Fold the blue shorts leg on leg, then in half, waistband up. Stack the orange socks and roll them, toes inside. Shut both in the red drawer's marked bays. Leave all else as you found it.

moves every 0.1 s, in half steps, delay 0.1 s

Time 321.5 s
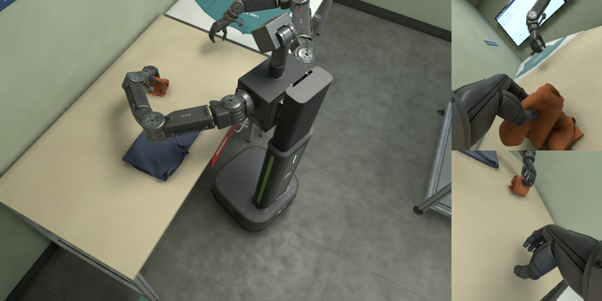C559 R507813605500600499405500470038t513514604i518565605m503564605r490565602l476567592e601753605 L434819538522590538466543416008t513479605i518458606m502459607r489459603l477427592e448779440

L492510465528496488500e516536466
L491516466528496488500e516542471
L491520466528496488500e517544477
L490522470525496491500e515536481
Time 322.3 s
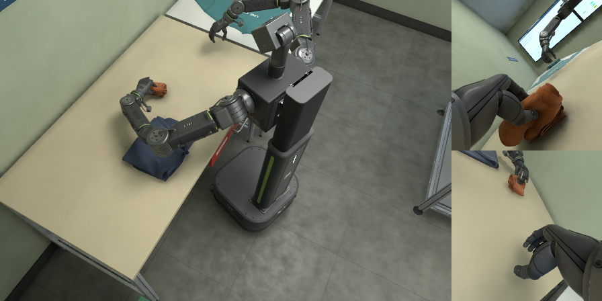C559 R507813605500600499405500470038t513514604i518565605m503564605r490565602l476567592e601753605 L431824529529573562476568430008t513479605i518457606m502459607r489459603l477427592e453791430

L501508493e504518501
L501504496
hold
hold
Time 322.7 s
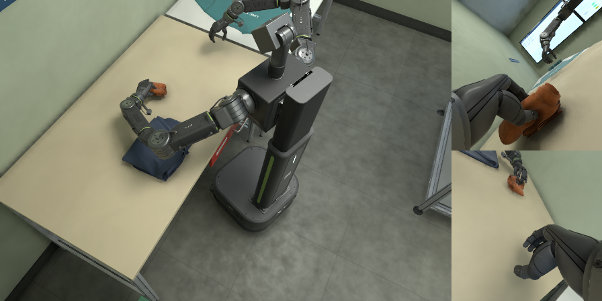C559 R507813605500600500405500470038t513514604i518565605m503564605r490565602l476567592e601753605 L430826528529572563477569432008t513479605i518457606m502459607r489459604l477427592e454794429

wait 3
L503498500
L504498501
hold
hold
L503500500501500499500
hold
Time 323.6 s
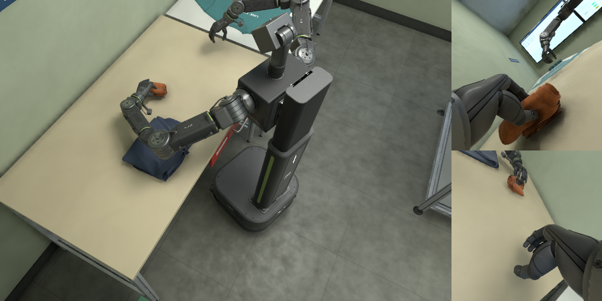C559 R507813605500600500405500470038t513514604i518565605m503564605r490565602l476567592e601753605 L431826528529572563477569432008t513479605i518457606m502459607r489459604l477427592e454794429

hold
L500498500
hold
hold
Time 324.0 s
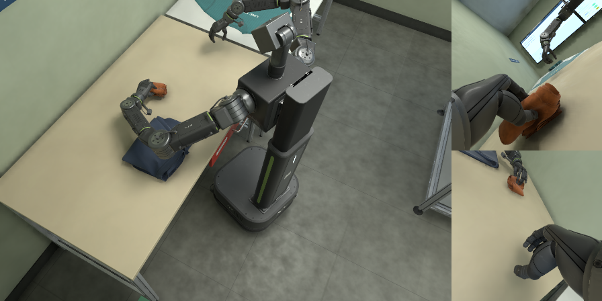C559 R507813605500600500405500470038t513514604i518565605m503564605r490565602l476567592e601753605 L431826528529571564477570432008t513479605i518457606m502459607r489459604l477427592e454794429

hold
L501504493487498504500t504463484
L500508489475498509500t502471490i498514494m501505496r500496500e497490497
L500504489463500512500t500492498i500493500m500487500r498481502l500499500
L500500492462500513500t500512500i500474500m500475499r499469500l500498499
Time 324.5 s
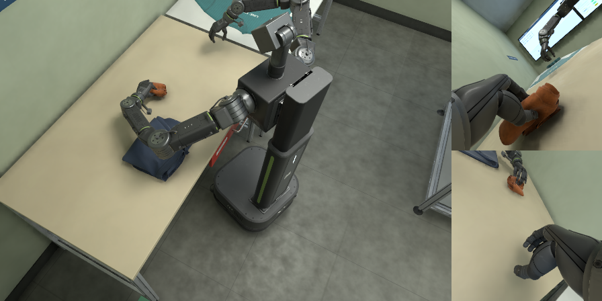C559 R507813605500600500405500470038t513514604i518565605m503564605r490565602l476567592e601753605 L430827528527576559476565428009t513479605i518457606m502458607r489458604l477427592e454793429

L498496493462500513500t500517500i500471499m501474500r501473498
L498496493462500513500t500520499i498475497m502481497
L500494494462500513500t500510499i499488498m501489498l501500500
L501492496462500513500t500503500i499498500m500496499l500497499
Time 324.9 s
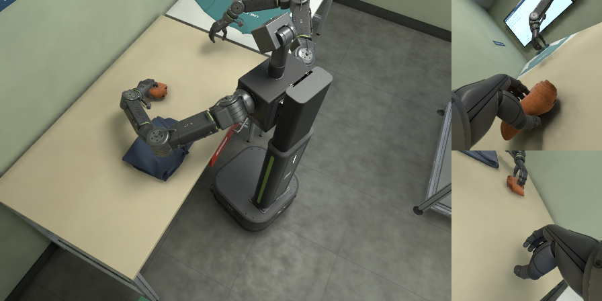C559 R507813605500600500405500470038t513514604i518565605m503564605r490565602l476567592e601753605 L430827526521589540471545415050t513492605i518428606m503431606r489428603l477427592e453789429

L501492496462500513500t500499500l499497499
L500492494462500513500
L500492494463500512500t500499500
L500490494466498512500i500501500
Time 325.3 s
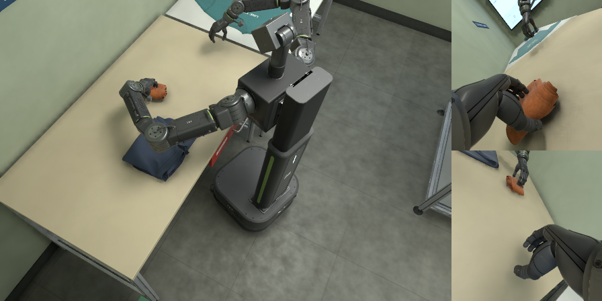C559 R507813605500600500405500470038t513514604i518565605m503564605r490565602l476567592e601753605 L429827524514597518469522408056t513495604i517426606m503427605r489427602l477427592e451785432

L501490496469498512500e486476529
L501490496470500510500e489478526
L501490496475500509500
L500488494480500506500
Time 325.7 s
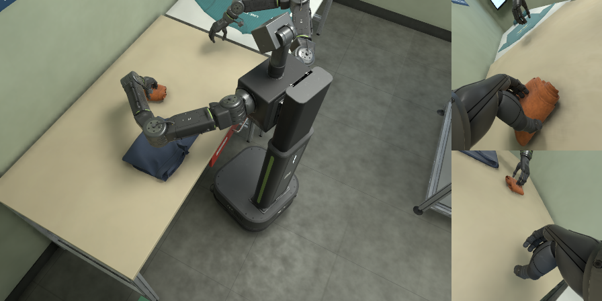C559 R507813605500600500405500470038t513514604i518565605m503564605r490565602l476567592e601753605 L429826523507600499469501405055t513495604i517427606m503427605r489427602l477427592e449782436

hold
hold
L501498499499500501500
hold
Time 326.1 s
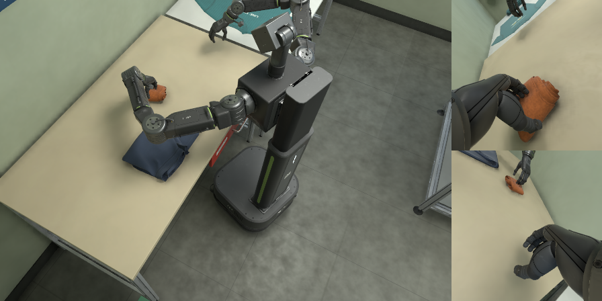C559 R507813605500600500405500470038t513514604i518565605m503564605r490565602l476567592e601753605 L428824522504599490469492405055t513495604i517427606m503427605r489427602l477427592e448780438

hold
hold
hold
L503486500499500501500
L506470500
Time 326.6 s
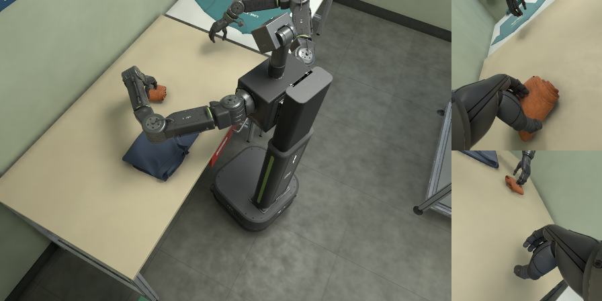C559 R507813605500600500405500470038t513514604i518565605m503564605r490565602l476567592e601753605 L428824522504599490469491405055t513495604i517427606m503427605r489427602l477427592e448780438

L508452500501494504500
L510442498506488506500
L515436493510478507500
L520436488514472505500
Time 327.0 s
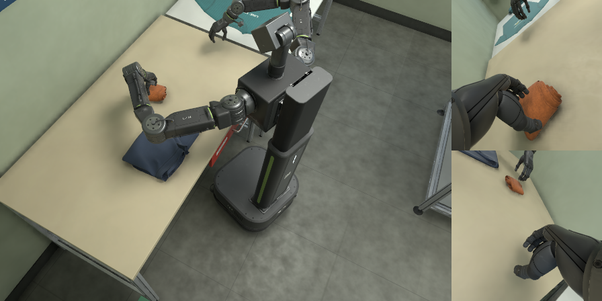C559 R507813605500600499405500470038t513514604i518565605m503564605r490565602l476567592e601753605 L429816522502600491473492404055t513495604i517427606m503427605r489427602l477427592e449778437

L521444487514472503500
L520456488511478503500
L514472491507486501500
hold
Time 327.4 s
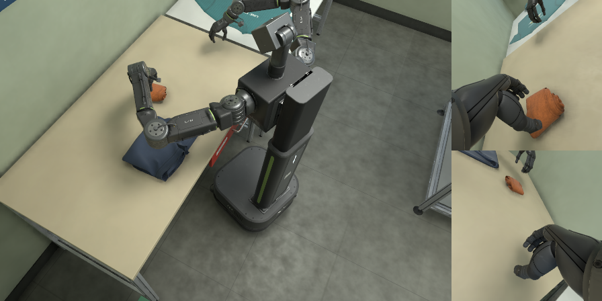C559 R507813605500600500405500470038t513514604i518565605m503564605r490565602l476567592e601753605 L432807520500600499489499401055t513495604i517427606m503427605r489427602l477427592e451775429

hold
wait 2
L501504501500502500500t500505500i500495500m500494500r500494500l500494498
L499508504t500506500i500494500
L497520509500506497500r500495500l500494498
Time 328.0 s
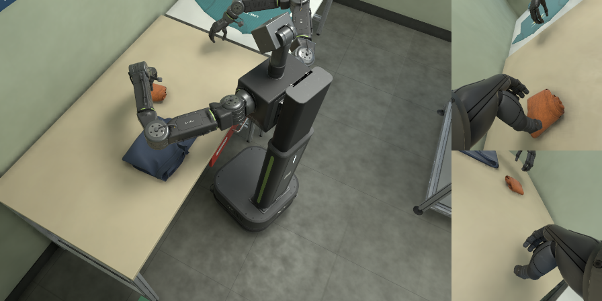C559 R507813605500600500405500470038t513514604i518565605m503564605r490565602l476567592e601753605 L433807520500600500490500400057t513496604i517426606m503426605r489425602l477426592e452775428

L495528511500508494500l500496499
L493536513498510493500
L493540513500510494500
L495542511500510494500
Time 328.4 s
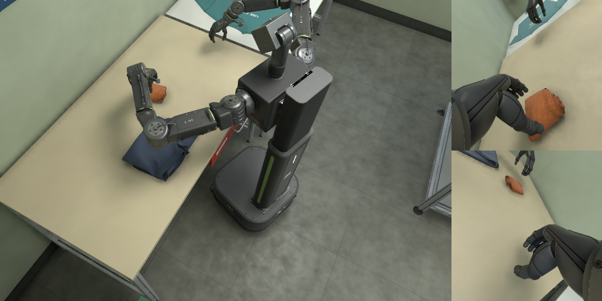C559 R507813605500600500405500470038t513514604i518565605m503564605r490565602l476567592e601753605 L432811522503600499486500401067t513501604i517421606m503421605r489421602l477421590e451777431

L497542509500510494500
L497542506499508496500
L500542503500506497500
L500542500501504499500
